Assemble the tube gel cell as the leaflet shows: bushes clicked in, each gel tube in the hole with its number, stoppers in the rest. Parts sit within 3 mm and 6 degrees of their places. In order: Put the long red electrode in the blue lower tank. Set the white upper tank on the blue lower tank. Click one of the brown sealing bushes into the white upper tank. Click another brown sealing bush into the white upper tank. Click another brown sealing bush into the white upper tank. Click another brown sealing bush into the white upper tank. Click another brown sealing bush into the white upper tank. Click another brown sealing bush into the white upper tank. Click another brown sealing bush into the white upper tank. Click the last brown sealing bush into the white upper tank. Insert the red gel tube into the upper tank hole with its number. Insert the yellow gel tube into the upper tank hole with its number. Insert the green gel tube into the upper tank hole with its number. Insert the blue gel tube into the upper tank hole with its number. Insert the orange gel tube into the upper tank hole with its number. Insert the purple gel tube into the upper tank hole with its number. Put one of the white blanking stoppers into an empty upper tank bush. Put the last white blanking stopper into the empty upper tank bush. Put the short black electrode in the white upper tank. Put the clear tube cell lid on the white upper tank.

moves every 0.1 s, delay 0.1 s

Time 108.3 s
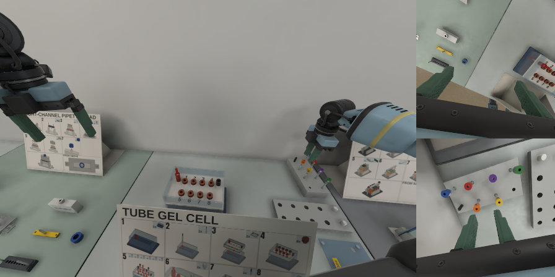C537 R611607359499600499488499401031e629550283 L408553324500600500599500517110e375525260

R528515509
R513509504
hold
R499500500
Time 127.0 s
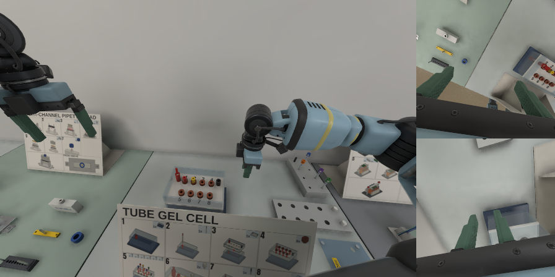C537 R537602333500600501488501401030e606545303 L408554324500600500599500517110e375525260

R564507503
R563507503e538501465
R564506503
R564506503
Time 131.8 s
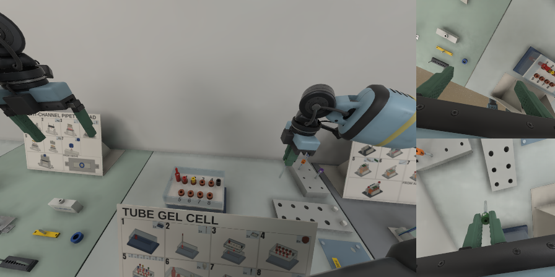C537 R564587333500600500489500401014e626541287 L408553324500600500599500517110e375525260

R437489496e458487533
R437488496e455485530
R437488496
R437488496
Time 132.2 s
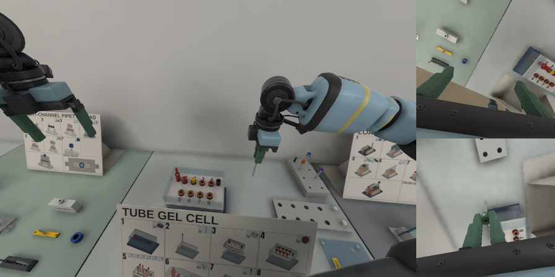C537 R537583331500600500489500401014e608536301 L408554324500600500599500517110e375525260

R438490496501500500500
R442499496
R449511497
R469523498e473507507
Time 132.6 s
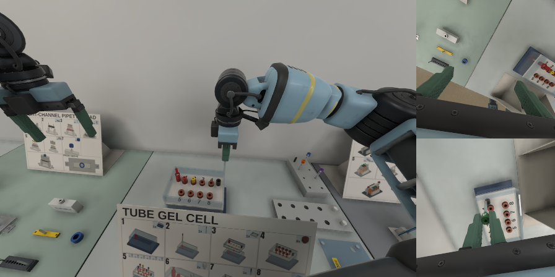C537 R510579329501600500489500401014e585533311 L408554324500600500599500517110e375525260

R488527500
R499519500
R501508500
hold
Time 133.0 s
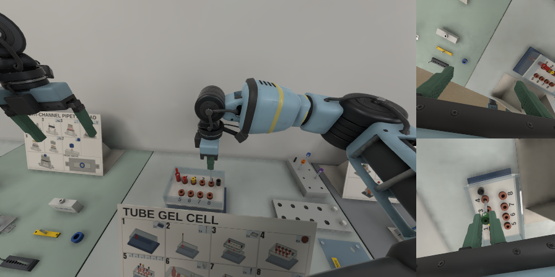C537 R502589328500600500489500401014e578537313 L408554324500600500599500517110e375525260

hold
hold
hold
R501500500
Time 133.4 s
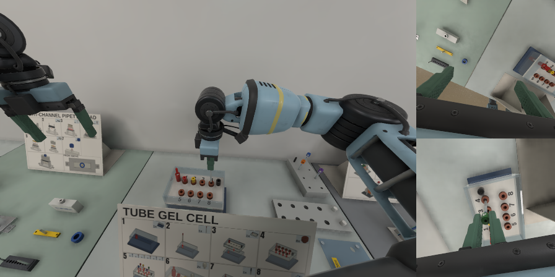C537 R502589329500600500489500401014e578537313 L408554324500600500599500517110e375525260

R501500500
hold
hold
R501504500
R501509500
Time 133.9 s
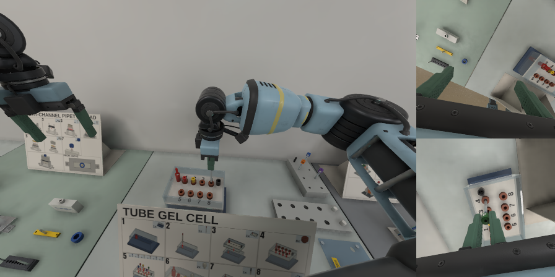C537 R502589329500600500489500401014e578537313 L408554324500600500599500517110e375525260

R501514500
R501518501
R501525501
R500531500
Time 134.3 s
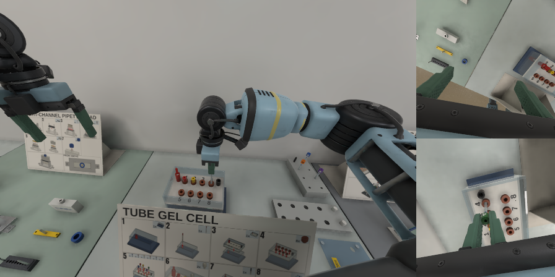C537 R502596329500600500488500401014e579540313 L408554324500600500599500517110e375525260

R500535500
R500533500
R500524500
R500514500
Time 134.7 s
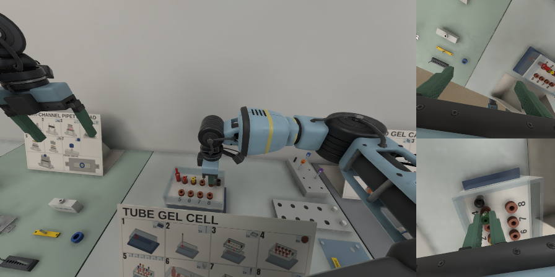C537 R502610329500600500488500401014e578547314 L408554324500600500599500517110e375525260

R500506500
hold
hold
R500503500500500500516
hold
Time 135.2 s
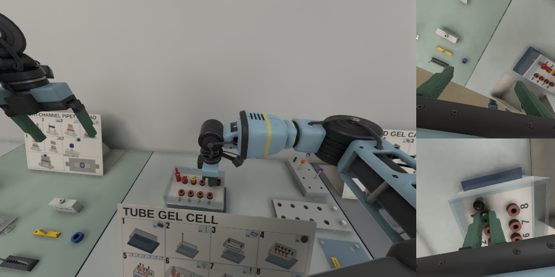C537 R502611329500600500488500401014e578549314 L408554324500600500599500517110e375525260

hold
R500499500
R500496499
R500486500
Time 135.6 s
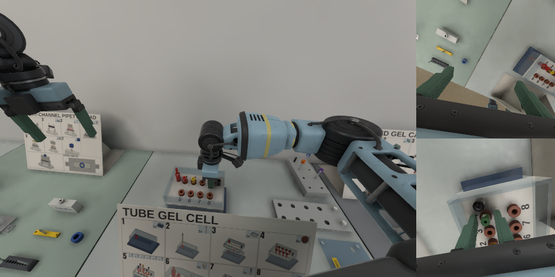C537 R502612329500600500488500401030e578549314 L408554324500600500599500517110e375525260

R501475501
R508467503500497500500
R519466506500493500500e516480496
R536480513501487499500e531487492
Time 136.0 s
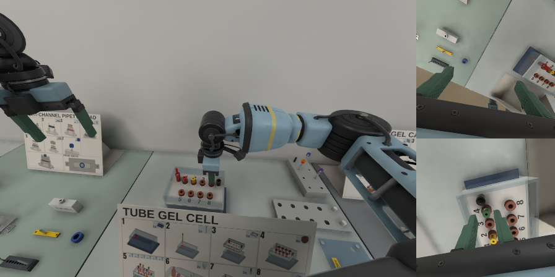C537 R504603329500600500490500400030e580545313 L408554324500600500599500517110e375525260

R551497519502482499500e541498488
R558506522502480499500e545504484
R558507523502480499500
R557507521502480498500
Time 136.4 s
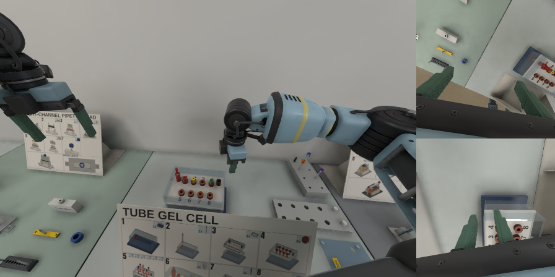C537 R523599337500600504514503401030e596542308 L408554324500600500599500517110e375525260

R558507521503479497500
R557506521503479497500
R558506522502479498500
R557506522502480498500
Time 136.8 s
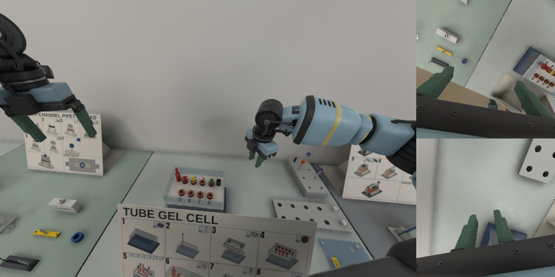C537 R548602346501600508543507410030e612545299 L408554324500600500599500517110e375525260

R558506522502480497500e523501481
R557506522502479496500e519500483
R557505522503479497500e516502485
R557505522503480497500e514502485
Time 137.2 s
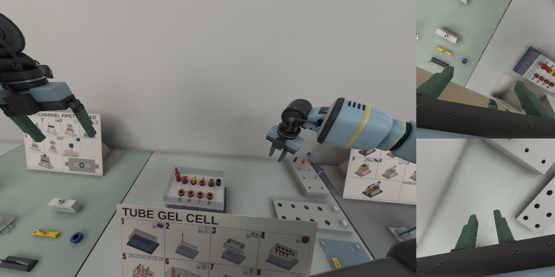C537 R573604355502599511568507427030e622545291 L408554324500600500599500517110e375525260

R558507521502480496500
R557507522502479496500
R557506522502479496500
R557505522502480495500
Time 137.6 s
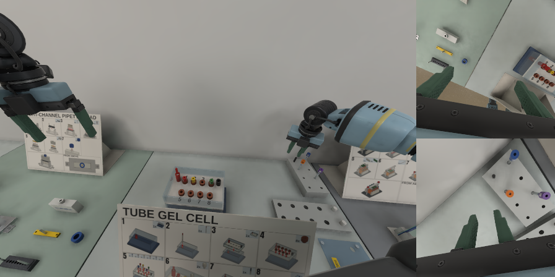C537 R597607365503599516587506451030e627547286 L408554324500600500599500517110e375525260

R555506521502480495500
R542509516502484496500
R526511510502490497500
R511507505
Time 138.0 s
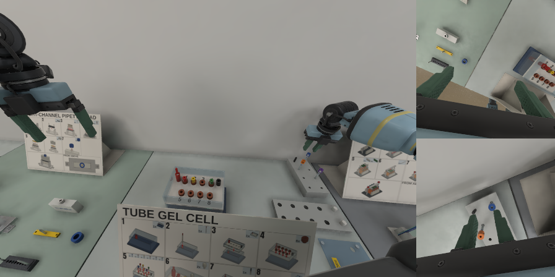C537 R620610374503598519597501476030e626549286 L408554324500600500599500517110e375525260

hold
hold
hold
hold
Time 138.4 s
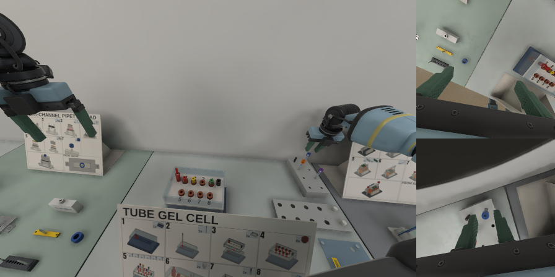C537 R623612375504598521598500480030e626550287 L408554324500600500599500517110e375525260

hold
R499500500
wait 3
R499507500
R499514500
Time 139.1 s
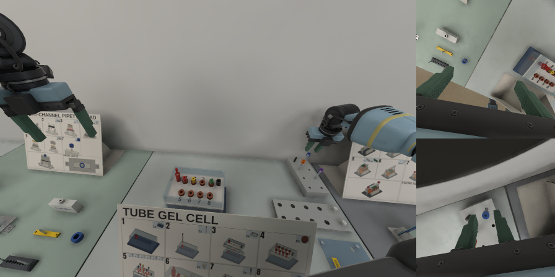C537 R622612375504598521598500480030e626550287 L408554324500600500599500517110e375525260

R499517500
R499515500499500501500
R499509500
R500503500500500500500
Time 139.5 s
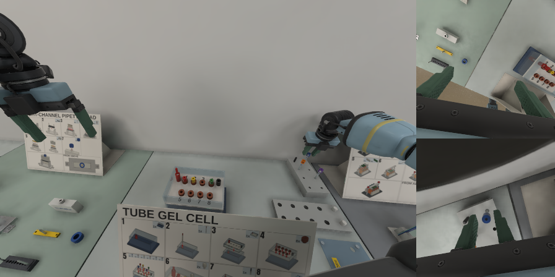C537 R622619375503598520598501480030e625553287 L408554324500600500599500517110e375525260

hold
hold
hold
R500500500500500500470
hold
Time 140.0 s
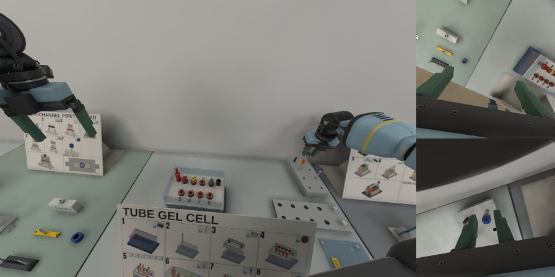C537 R622619375504598520598500480030e625553287 L408554324500600500599500517110e375525260

hold
hold
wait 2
R500498500
R500487500
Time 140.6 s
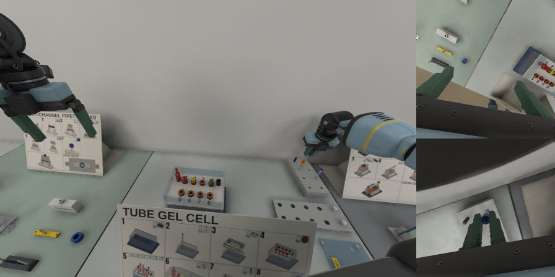C537 R622619375504598520598500480014e625553287 L408554324500600500599500517110e375525260

R500473500
R500461500e502483498
R498455499
R488453496499503500500
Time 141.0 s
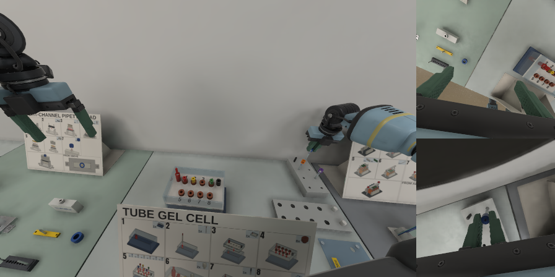C537 R622609375504598520598500480014e626549287 L408554324500600500599500517110e375525260

R476458491499507501500
R461468486499511501500
R450478481498515501500
R445485479498516501500
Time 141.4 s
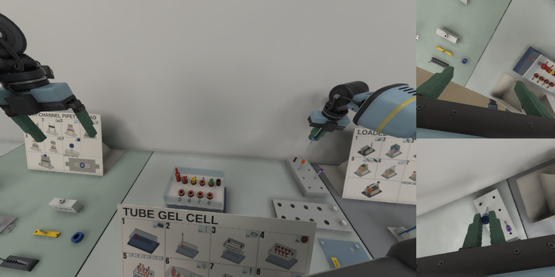C537 R612591371505598519596501471014e627543285 L408554324500600500599500517110e375525260

R443486479498516501500
R443487479498517502500e489490511
R441488479499517501500e486488513
R442489478499517501500
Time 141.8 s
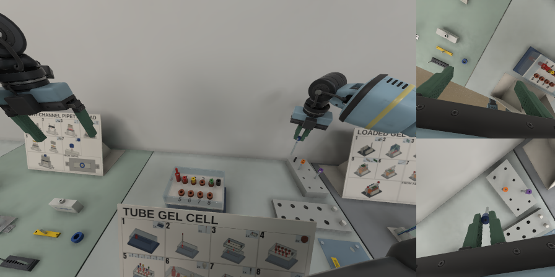C537 R588585362508599515586501449014e624540288 L408554324500600500599500517110e375525260

R442490478499517501500
R442492479499517501500
R442494479499517500500
R442495478499517500500e467488521
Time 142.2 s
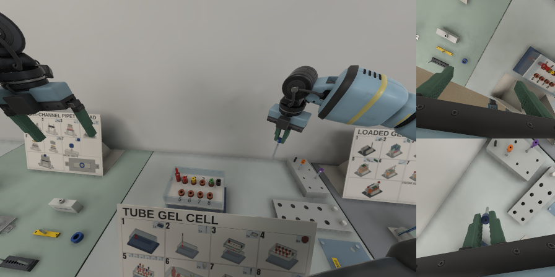C537 R564580352510599511570501429014e616536295 L408554324500600500599500517110e375525260

R442497478499518500500
R442498478500518500500
R441501478500517500500
R442501479500517499500
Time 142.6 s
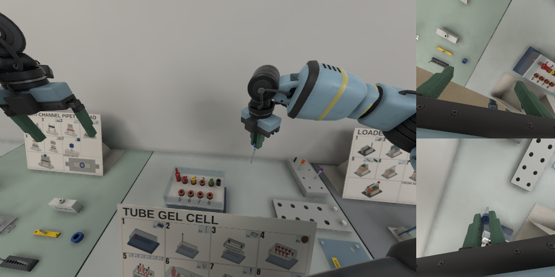C537 R539579343514599507550499413014e600532305 L408554324500600500599500517110e375525260

R442503478500517499500
R442505478500517499500e448494512
R442506478501517500500
R442507479501517499500
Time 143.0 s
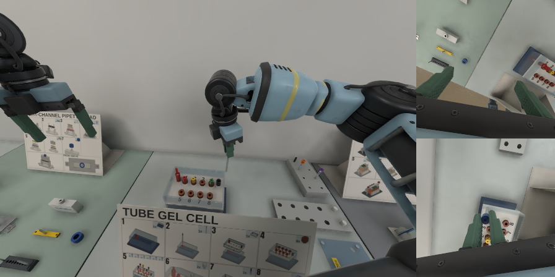C537 R514580333517599503527498404014e579530311 L408554324500600500599500517110e375525260

R443508479501517499500
R442509479501517499500
R445509480501516499500
R458511484501512499500
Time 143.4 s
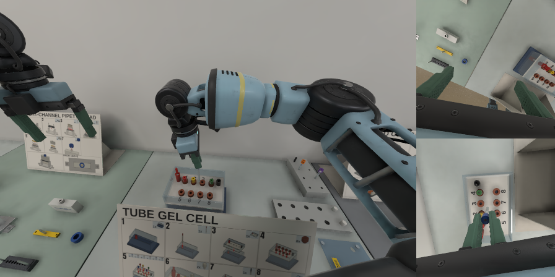C537 R489583324519598499502499400014e555530312 L408554324500600500599500517110e375525260

R474513490501508499500
R488509496
hold
R501500500500500501500
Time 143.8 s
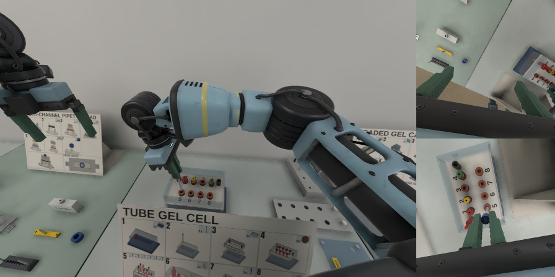C537 R476588319521598497489500401014e541533310 L408554324500600500599500517110e375525260

hold
R500500500
hold
R500505501
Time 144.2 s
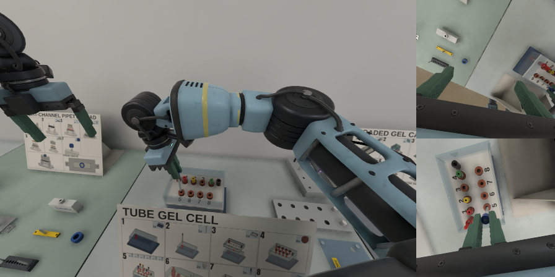C537 R476588319520598497489499401014e542533311 L408554324500600500599500517110e375525260

R500510501
R500514501
R500517501
R500524500
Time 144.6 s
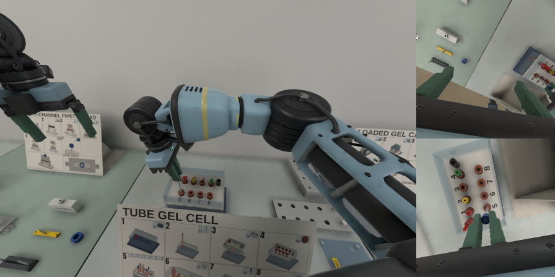C537 R476592319520598497489499401014e542535311 L408554324500600500599500517110e375525260

R501531500
R500534500
R500533501e498514501
R500525501
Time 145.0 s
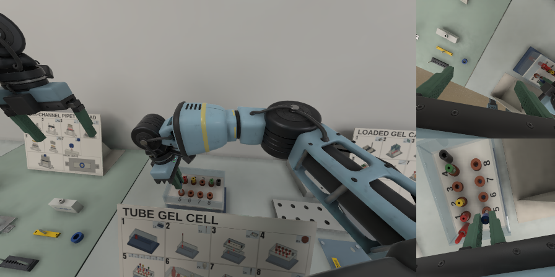C537 R476604319520598497489499401014e542541312 L408554324500600500599500517110e375525260

R500515500
R500507500
hold
hold
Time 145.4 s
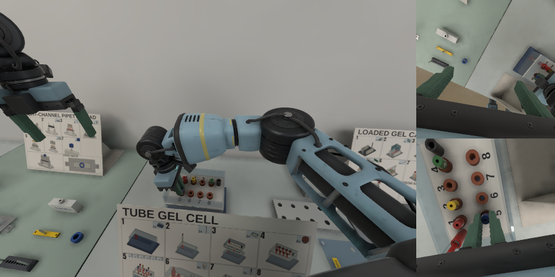C537 R476611319520598497489499401014e541544312 L408553324500600500599500517110e375525260

hold
R501502500500500499517
hold
hold
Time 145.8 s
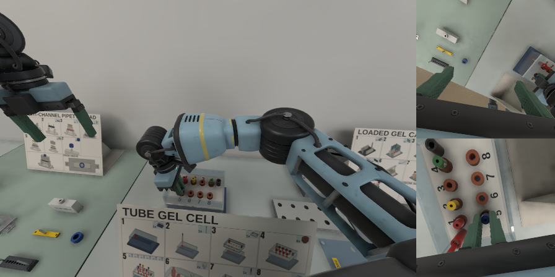C537 R476611319520598497489500401022e541544312 L408554324500600500599500517110e375525260

hold
R500497499
R499485499
R501472501
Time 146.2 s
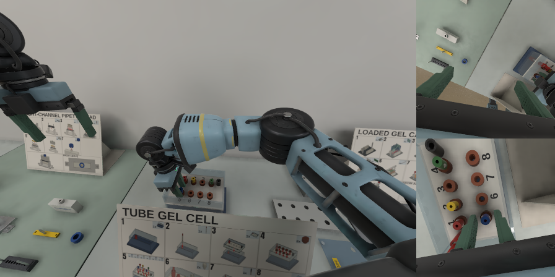C537 R476610319521598497489499401031e541544312 L408553324500600500599500517110e375525260

R513466505500500501500
R528469509500500502500
R545484514500500502500
R557499518500500502500
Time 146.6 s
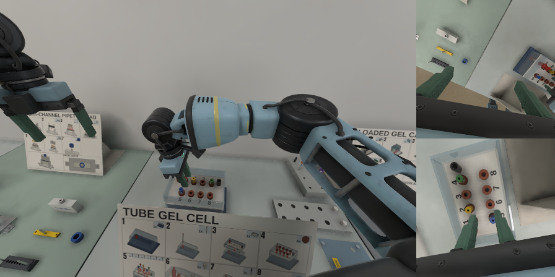C537 R484597322519598498489500401031e548537313 L408554324500600500599500517110e375525260

R562507519499500502500
R563507519499500503500
R562507519500500503500
R562506520500500503500e557503488
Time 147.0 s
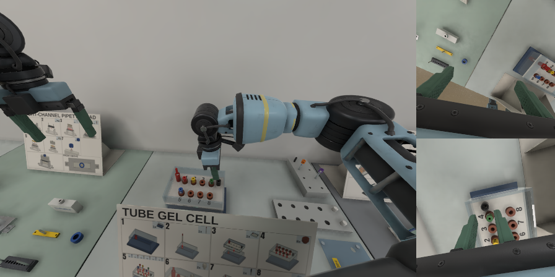C537 R510600330514599498489499401031e574538314 L408554324500600500599500517110e375525260

R562507520500500502500e554502484
R563506520500500502500
R562507520500500503500
R562507520500500503500
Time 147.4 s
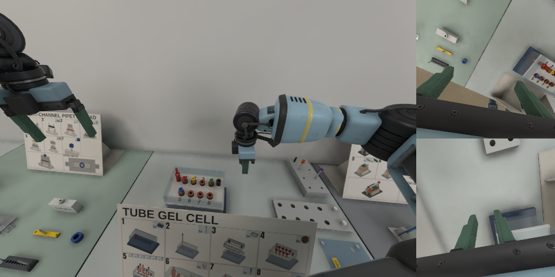C537 R537603339511599498489499401031e598540307 L408554324500600500599500517110e375525260

R563507519500500502500
R562506519500500502500
R561506520501500503500e529503477
R562506520501500503500
